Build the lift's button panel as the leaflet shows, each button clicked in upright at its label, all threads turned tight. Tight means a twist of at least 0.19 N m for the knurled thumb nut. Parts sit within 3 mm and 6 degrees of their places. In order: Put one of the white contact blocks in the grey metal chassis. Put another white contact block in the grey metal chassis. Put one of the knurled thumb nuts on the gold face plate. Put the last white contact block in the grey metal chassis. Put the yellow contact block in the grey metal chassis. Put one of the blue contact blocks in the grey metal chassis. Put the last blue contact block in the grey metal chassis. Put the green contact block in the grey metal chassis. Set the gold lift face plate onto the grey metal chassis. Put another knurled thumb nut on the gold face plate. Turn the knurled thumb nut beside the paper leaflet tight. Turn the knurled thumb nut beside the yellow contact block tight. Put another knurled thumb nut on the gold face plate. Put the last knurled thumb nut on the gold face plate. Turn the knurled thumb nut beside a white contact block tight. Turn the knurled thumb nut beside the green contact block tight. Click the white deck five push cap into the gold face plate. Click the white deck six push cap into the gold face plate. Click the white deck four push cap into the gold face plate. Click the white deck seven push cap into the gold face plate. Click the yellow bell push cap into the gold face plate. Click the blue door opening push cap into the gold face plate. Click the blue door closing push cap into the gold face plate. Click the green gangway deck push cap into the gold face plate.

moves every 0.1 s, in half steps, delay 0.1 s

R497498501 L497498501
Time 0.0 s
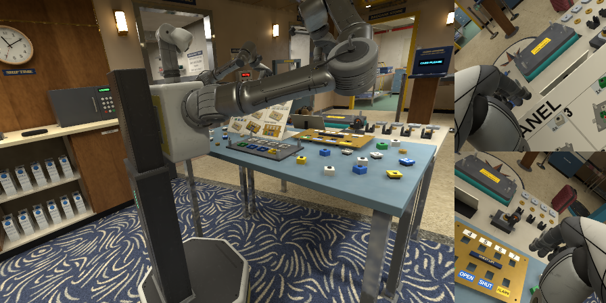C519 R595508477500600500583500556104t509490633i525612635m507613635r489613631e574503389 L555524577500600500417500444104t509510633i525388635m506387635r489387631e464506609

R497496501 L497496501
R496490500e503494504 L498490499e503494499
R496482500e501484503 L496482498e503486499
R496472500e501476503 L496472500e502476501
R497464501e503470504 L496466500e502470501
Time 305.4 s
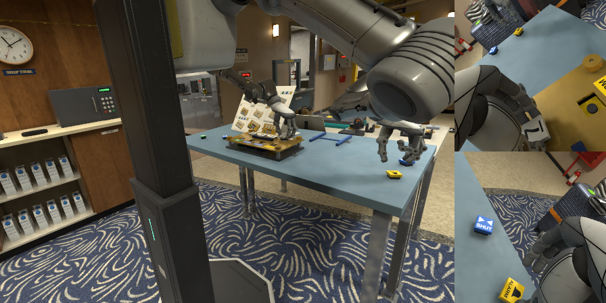C519 R622571404499600500597501477044t514521634i526581635m507582635r489544571e564509328 L559570489500600500431500572027t515471634i527429636m507428635r489454560e479483557

Lt495480494
Lt495480494
Lt495480494
Lt495480494
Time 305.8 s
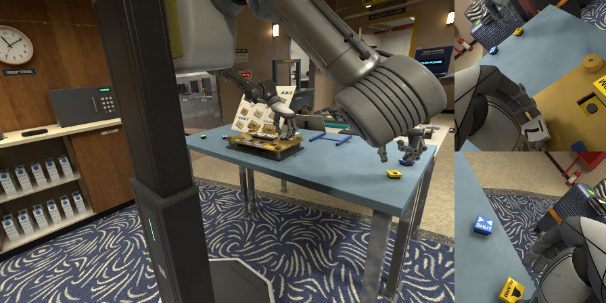C519 R622571404500600500597500477044t514521634i526581635m507582635r489544571e556516331 L559570489500600500431500572027t515471634i527429636m507428635r489454560e480483557

R498506499 Lt495480494
R498528496 L498498499500498500500t495480494
R498550496t501503500i500498500m500497500 L500500497500496500500t495480494
R498554496t501506500i500495500m500494500 L500504497t495480494
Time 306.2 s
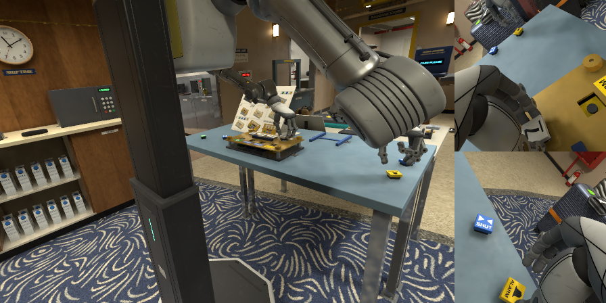C519 R623575404500600500597500477044t514521634i526581635m507582635r489544571e555517332 L559570488500600500430500572027t515471634i527429636m507428635r489454560e479483557

R498544499t502509500i500492500m500491500 L498506499t495480494
R497522500t502510500i500490500m500490500 L497508500t495480494
R497506500t500501500i500499500m500499500 Lt495480494
Rt500507498i499499499m500498498r500500499 L496502499t495480494
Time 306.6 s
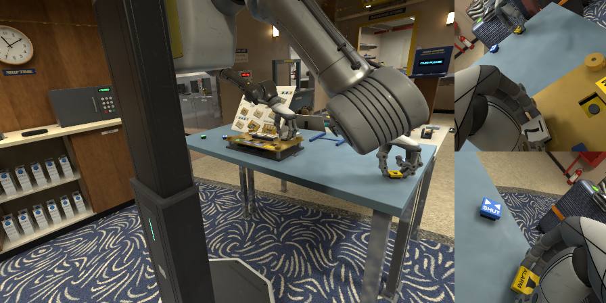C519 R623583404500600500597500477029t515528635i526573635m507573636r489544571e553519333 L559571488500600500430500571027t515471634i527429636m507428635r489454560e479484556

Rt501516495i499495498m500494497r500500497 Lt495480494
Rt502520494i499491498m500491497 Lt495480494
Rt501518495r500500497 Lt495480494
Rt501519495i499489498m499489497r500500497 Lt495480494
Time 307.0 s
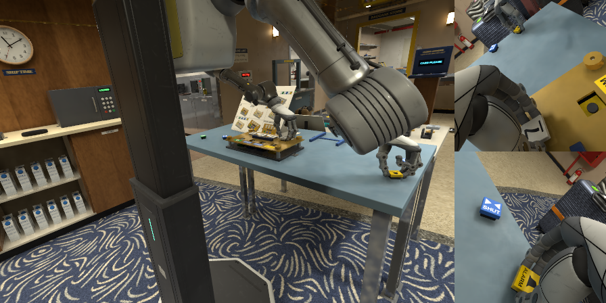C519 R623583403500600500597500477027t515530634i526574635m507574635r489544569e553519333 L559572488500600500430500571027t515471634i527429636m507428635r489454560e479485556

Rt501519494r500500497 Lt495480494
Rt501519494r500500497 Lt495480494
Rt501519494r500501497 Lt495480494
Rt501519494r500501497 Lt495480494
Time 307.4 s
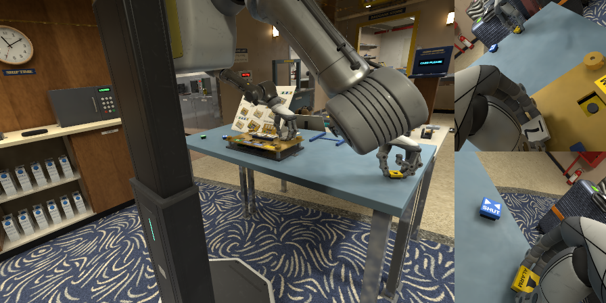C519 R623583403500600500597500477027t515530634i526573635m507573635r489544565e553519333 L559572488500600500430500571027t515471634i527429636m507428635r489454560e479485556

Rt501519494r500501497 Lt495480494
Rt501520494 Lt495480494
Rt501520494r500501498 Lt495480494
Rt501519494r500502499 Lt496480494e494510498
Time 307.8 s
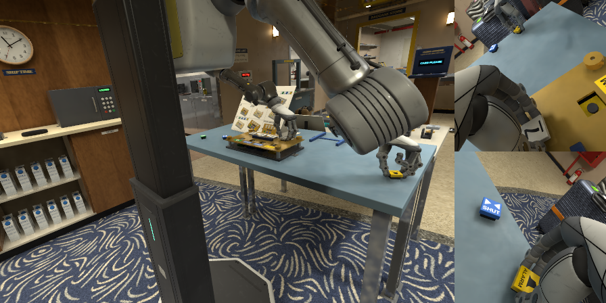C519 R623583403500600500597500477027t515530634i526573635m507573635r489545561e553519333 L559572488500600500430500571027t515471634i527429636m507428635r489454560e479485556

Rt501519494 Lt496480494e474540491
Rt501519494 Lt496480494e459566482
Rt501520494 Lt496480494e453582470
Rt501520494 Lt496480494e453586460
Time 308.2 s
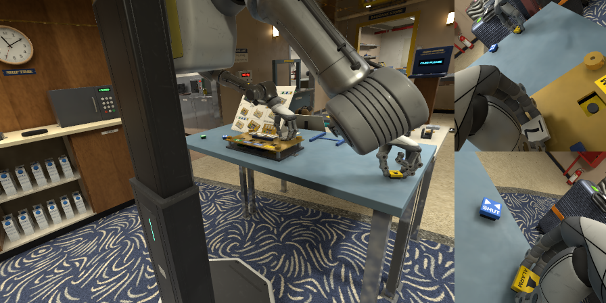C519 R623583403500600500597500477027t515530634i526573635m507573635r489547560e553519333 L559572488500600500430500571027t515471634i527429636m507428635r489454560e472496553

Rt501519494 Lt496480494e454588451
Rt501519494 Lt496480494e458588442
Rt501519494 Lt496480494e463586433
Rt501519494 Lt496480494e469582425
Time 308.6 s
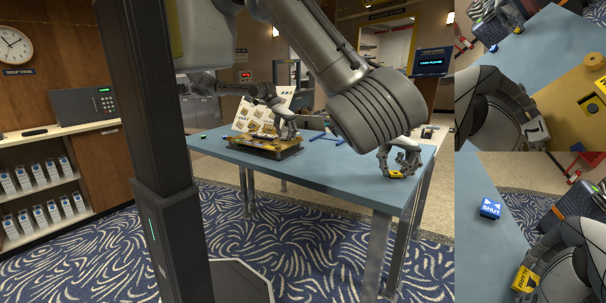C519 R623583403500600500597500477027t515530634i526573635m507573635r489547560e553519333 L559572488500600499430500571027t515471634i527429636m507428635r489454560e465510545

Rt501519494 L497500500t496480494e481556441
Rt501520494 Lt496480494e494526471
Rt500519494 Lt496480494
Rt500519494 Lt496480494
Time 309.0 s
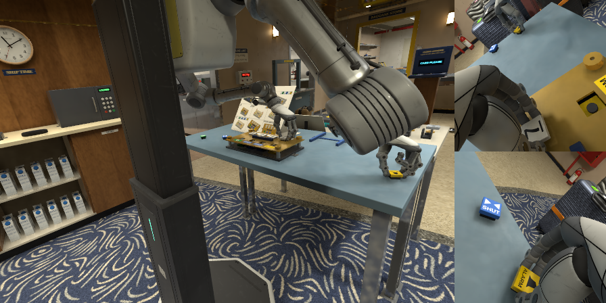C519 R623583403500600500597500477027t515530634i526573635m507573635r489547560e553519333 L559572488500600500430500571027t515471634i527429636m507428635r489454560e460521534

Rt500519494 Lt496480494
Rt500520494 Lt497486496i498508498m500507498
Rt500520494 Lt499496499i500502499m500502499
Rt500520494 L497496500t500501500i500499500m500499500
Rt500519494
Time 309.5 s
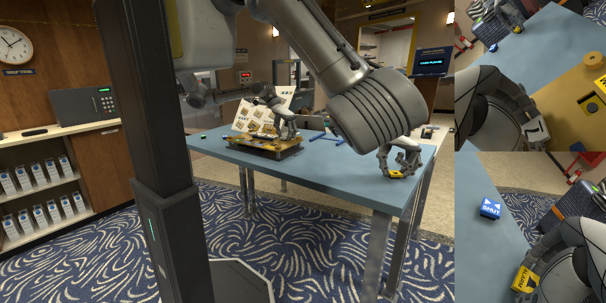C519 R623583403500600500597500477027t515530634i526573635m507573635r489547560e553519333 L559572488500600500430500571028t515472634i526429636m507427635r489454560e460522534

Rt500519494 Li500499500m500499500
Rt500519494 Lt500501500i500499500m500499500
Rt500519494 L498494499t500503500i500497500m500497500
Rt500519494 L500480497t499504500i500496500m500496500
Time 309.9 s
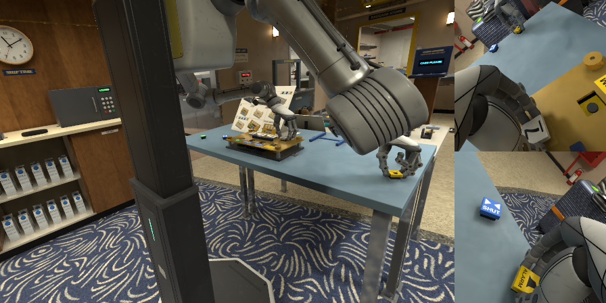C519 R623583403500600500597500477027t515530634i526573635m507573635r489547560e553519333 L559572488500600500430500571031t515473634i527426636m507425636r489454560e460522534

Rt500519494 L501466496t500497500i499504500m499503500r500503511
Rt500519495 L501470496t501492500i499509500m499508500
Rt500519495 L498482499t502489500i499512500m500511500
Rt500519495 L498490499t502489500i500506499m500511499
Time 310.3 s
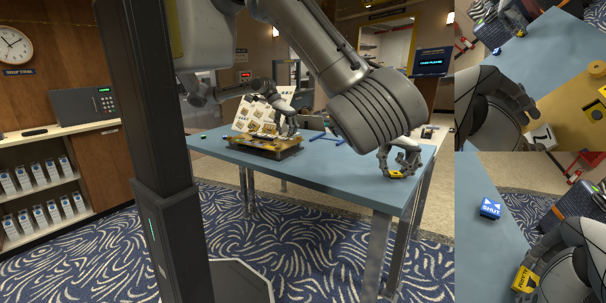C519 R623583403500600500597500477027t515529634i526572635m507572635r489547560e553519333 L560567488500600500430500571024t515470634i526431636m506429636r489457570e461520535

Rt500520494 Lt501497500i500506499m500506499
Rt500520494 L497498500t500497500i500503500m500504500
Rt500520494 Lt500497499i500501500m500501500
Rt500520494 L497502500t501488496i499504498m500505498r500499498
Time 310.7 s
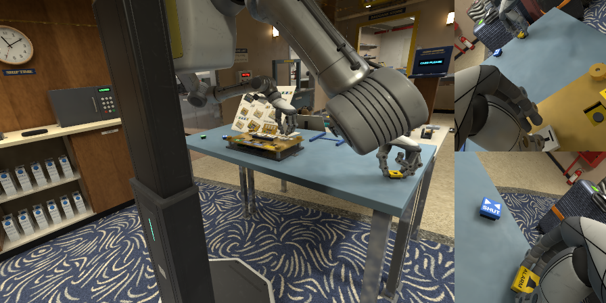C519 R623583403500600500597500477027t515529634i526572635m507572635r489547560e553519333 L560566488500600500430500571010t516464634i526438635m507437635r489457571e461520535

Rt500520494 L497504500t500499500i500501500m500501500r500500501
Rt500520494 L497506500t500498500i500501500m500501500r500500501
Rt500520494 L497510500t500493498i499504499m500504498r500500498
Rt500520494 L497514500t499503501i500499501m500499501r500500501
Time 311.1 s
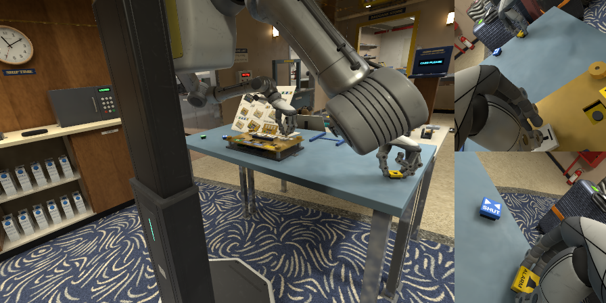C519 R623583403500600500597500477027t515529634i526572635m507572635r489547560e553519333 L560567488500600500430500571002t517458633i525440635m507440635r489457571e461520535

Rt499520494 L498518499t499505502r500500501
Rt499520494 L497520500
R497492500t499520494 L496520499
R497468500t499520494 L494526501m500499500
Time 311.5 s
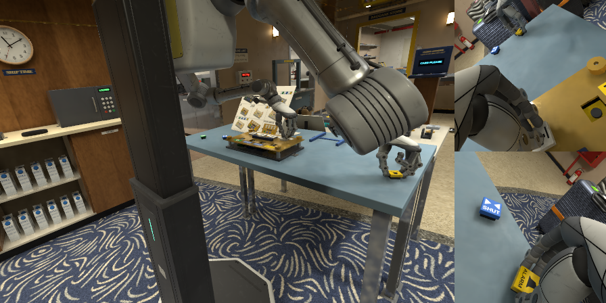C519 R622583403500600500597500477027t515529634i526572635m507572635r489547560e553519333 L560570488500600500430500571004t517460634i525440635m507439635r489456571e461521534

R495440506500496500500t499520494i499490497e518480486 L496530502m500498500
R478416523500478500500t499520494e526466475 L496530502i501498500
R455408544499456502500t499520494e529456467 L496532502
R430426565499434502500t499520494e528454466 Lt500502501i501497500m500501500
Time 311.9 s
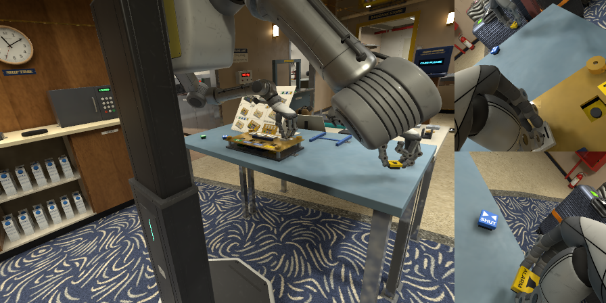C519 R621572405500600500598500483027t515529634i526572635m507572635r489547560e556515330 L560570487500600500430500571005t517460634i525440635m507438635r489456571e461521534

R411452581499418502500t499520494e529452471 L496530502i501497501m500501500
R399476589500410500500t499520494e533458482 L496522502500500500500
R399488592502406501500t499520494 L496512502t499506501i500494501m500497500
R398496594500404503500t499520494 L496498502t498511501i501490501m500492501
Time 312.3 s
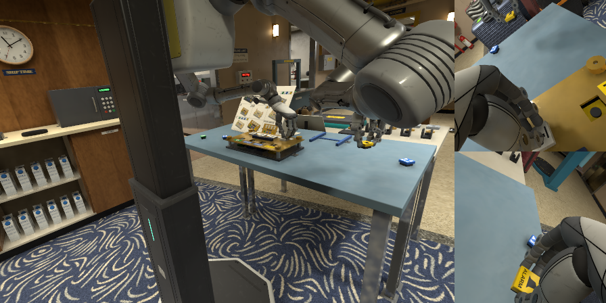C519 R604561420501600499594499535027t515529634i526572635m507572635r489547560e562507325 L560570487500600501430499571005t517460634i526439635m507438635r489456571e462521534

R395498594502402504500t499520494 L496484502t498513501i500488501
R392498592502404504500t499520494 L492464504t498512501i500496500m500494501
R392496589502404504500t499520494 L480452513498506499500t500502500i499501500m500499500
R391496591503404502500t499520494 L450466540500516500500t501497500i500503500
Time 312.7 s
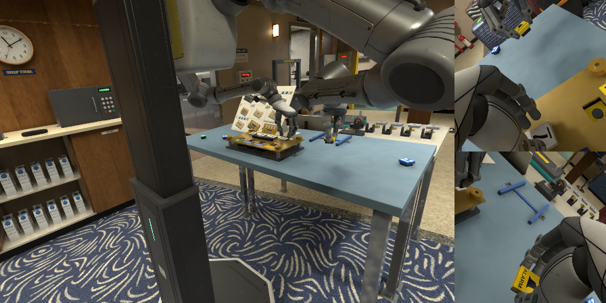C519 R584561439501600499552501586027t515529634i526572635m507572635r489547560e573502330 L560567488500600501430499571026t515471635i526428636m507431636r489456571e461520535

R392498592503404502500t499520494 L422486572500526500500t500498500i500499500m500498500
R394502593500404503500t499520494 L406498590500530500500t500503500i500495500m500495500
R397506593500406503500t499520494 L401500593499532502500t499508500i500492500m500492500
R399516589500408503500t499520494 L399500592499534502500t499509500i500491500m500491500e426444552
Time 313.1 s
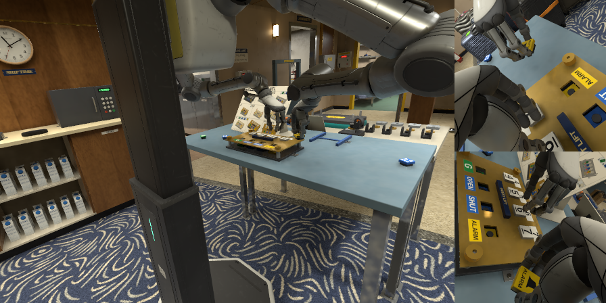C519 R563561458501600500487501599027t515529634i526572635m507572635r489547560e589501349 L547563500500600501441500581026t515470635i526428636m507428636r489456571e451512547

R409526579500416503500t499520494 L402498592499534502500
R435538554500442503500t499520494 L402498589499534502500
R464544528500470503500t499520494 L402498589499532502500
R484530508500488503500t499520494 L400498588499532502500
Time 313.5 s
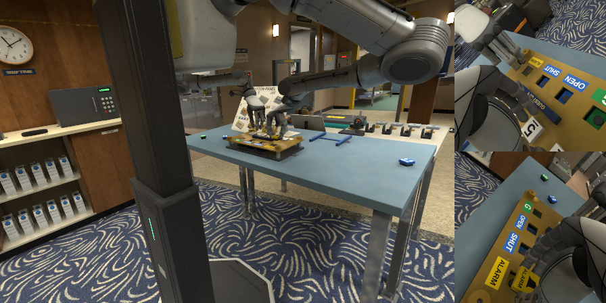C519 R546566474501600500437501577027t515529634i526572635m507572635r489547560e600499378 L527563519501600500462500593043t514479635i526419636m507419636r489456571e435500557

Rt499520494 L402498589500532503500
R500500497t499520494 L403502590500534503500
Rt499519494 L403506590500534503500
Rt499519494 L407514588500532503500
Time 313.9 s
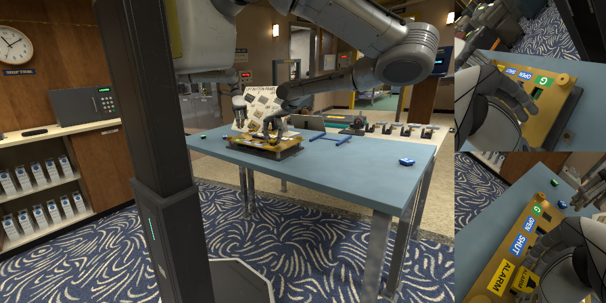C519 R544570475500600500433500574027t515529634i526572635m507572635r489547560e600500382 L508563537501600500484500599044t514479635i526419636m507419636r489456571e423490561

Rt499520494 L415522581502530501500
Rt499520494 L438534556502522501500
Rt499520494 L461536533500512503500
Rt498520494 L480524513500506503500
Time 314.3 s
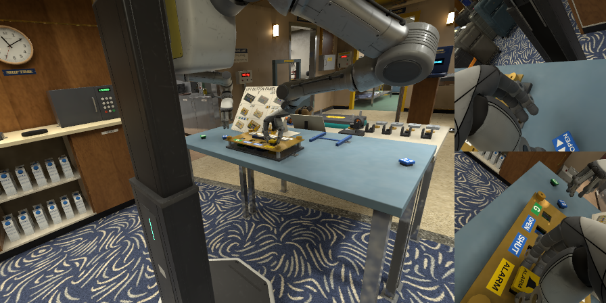C519 R544570475500600500433500574027t515529634i526572635m507572635r489547560e600500382 L492567554501600500504500600044t514479635i526419636m507419636r489456571e417485562

Rt498520494
Rt498520494
Rt498520494
Rt498520494
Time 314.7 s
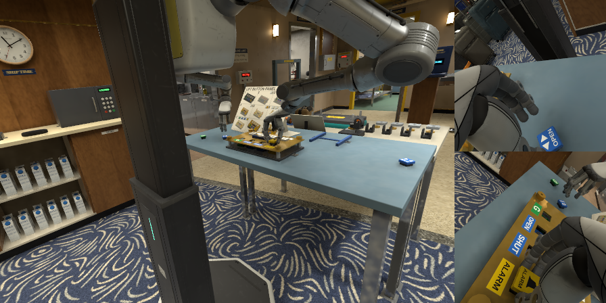C519 R544570475500600500433500574027t515529634i526572635m507572635r489547560e600500382 L489571556500600500506500600044t514479635i526419636m507419636r489456571e417486562

Rt498520494
R500500497t498520494 L502500497
R501500496t498520494
Rt498520494 L502498497
Rt498519494
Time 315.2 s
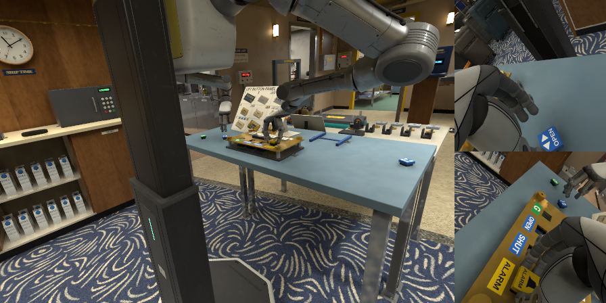C519 R544570475500600500433500574027t515529634i526572635m507572635r489547560e600500382 L490571555500600500506500600044t514479635i526419636m507419636r489456571e418487562

Rt498519494
Rt498520494
R500500500t498520495m500491497 L500516497
Rt498520495 L498542496t501497500i500502500m500501500
R500502500t498520494 L498556496498498499500t501493500i500505500m500505500
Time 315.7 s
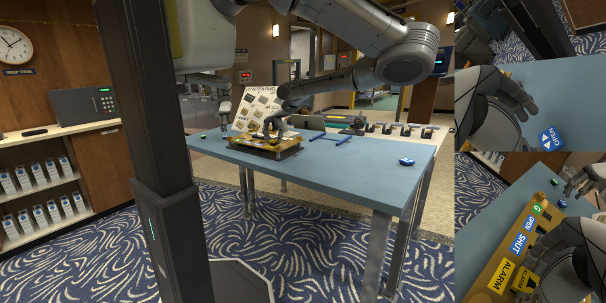C519 R544571475500600500433500574027t515529634i526572635m507572635r489547560e600500381 L490572555500600500506500600044t514479635i526419636m507419636r489456571e418487562

R500504500t498520494 L498552496t502490500i500508500m500508500
R498506499t498520494 L498534496t501494500i500510500m500510500
R500506497t498520494 L500514497t501495500i500507500
R498504496t498520494 Lt501494498i499502499m500502499
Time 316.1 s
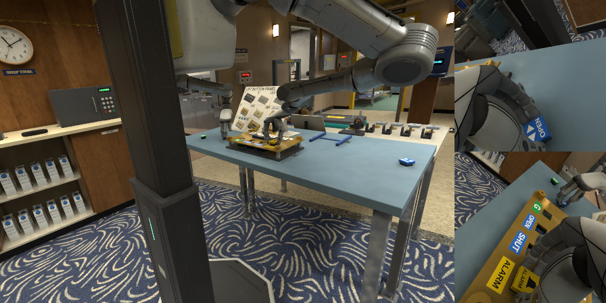C519 R544572475500600500433500574027t515529634i526572635m507572635r489547560e600500382 L490582555500600499506501600029t515472635i526427636m507426636r489456571e420493559

Rt498520494 Lt502484496i499504498m500504497r500500497
Rt498520494 Lt502477493i499509497m500508496
Rt498520494 Lt502478493i499511497m499510496r500500497
Rt498520494 L500498497t502478493i498512497m499511496r500500497
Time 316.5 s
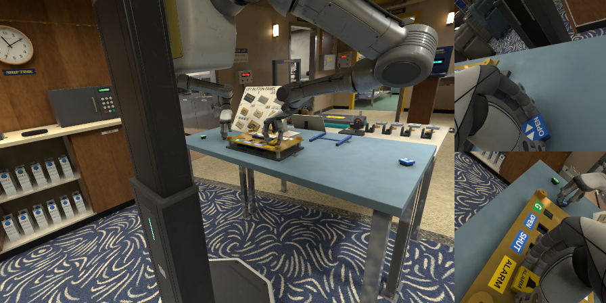C519 R544572475500600500433500574027t515529634i526572635m507572635r489547560e600500382 L490583555500600499506501600027t515470634i526427636m507427635r489456569e420493559

Rt498520494 Lt502479493r500500497
Rt498520494 Lt502479494r500500497
Rt498520494 Lt502479494r500499497
Rt498520494 Lt502479493r500499497
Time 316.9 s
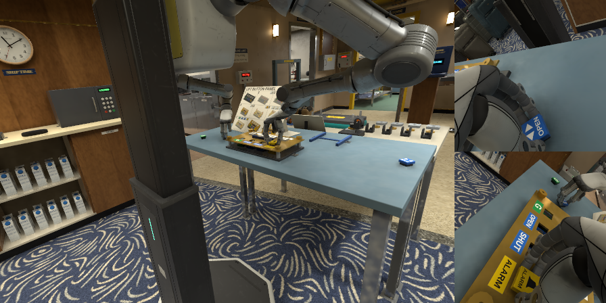C519 R544572475500600500433500574027t515529634i526572635m507572635r489547560e600500382 L490583555500600499506500600026t515470634i525427636m507427635r489456565e420493559

Rt498520494 Lt502478493r500499497
Rt498520494 Lt502478493
Rt498520494e491512496 Lt502479493r500499498
Rt498520494e467542478 Lt501479493
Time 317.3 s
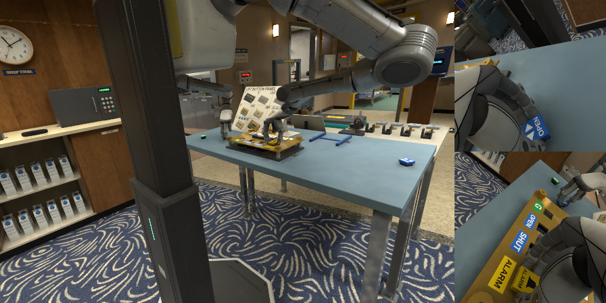C519 R544572475500600500433500574027t515529634i526572635m507572635r489547560e600500382 L490583555500600499506501600026t515470634i525427636m506427635r489455562e420493559

Rt498520494e443568466 Lt501479493r500498499
Rt498520494e426580465 Lt501479494
Rt498520494e417582471 Lt501479494
Rt498520494e407582478 Lt501479494
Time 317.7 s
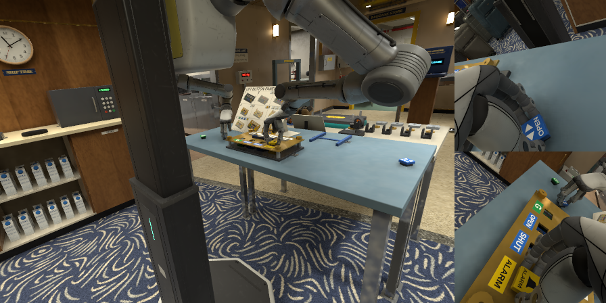C519 R544572475499600500433500574027t515529634i526572635m507572635r489547560e590512376 L490582555500600499506500600026t515470634i525427636m506427635r489453560e420493559

Rt498520494e401580486 Lt501478494
Rt498520494e391576496 Lt501478493i499511497
R500498500t498520494e384572506 Lt501478493
Rt498520494e384562516 Lt501478493
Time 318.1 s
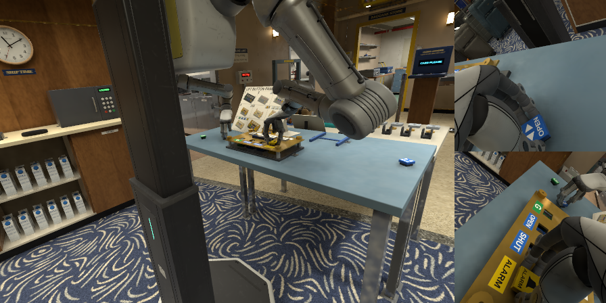C519 R544572475499600500433500574027t515529634i526572635m507572635r489547560e570528372 L490583555500600499506501600027t515470634i525427636m506427635r489453560e420493559

R500500497t498520494e423540517 Lt501478493
Rt498520494 Lt501478493
Rt498520494i498490497 Lt501478493
Rt498520494 Lt501478493
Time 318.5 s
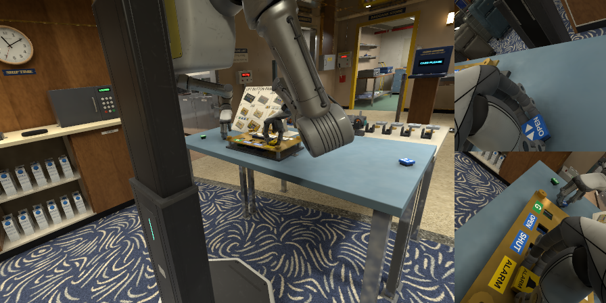C519 R544572475499600500433500574027t515529634i526572635m507572635r489547560e554537374 L489583555500600499506501600026t515470634i526427635m506427635r489453560e421493559

Rt498519494 Lt501478493
Rt499512497i499494498m500495498 Lt501478494
R498498499t500502500i500499500m500499500 Lt501478494
Rt500499500i500501500m500501500 Lt501478493
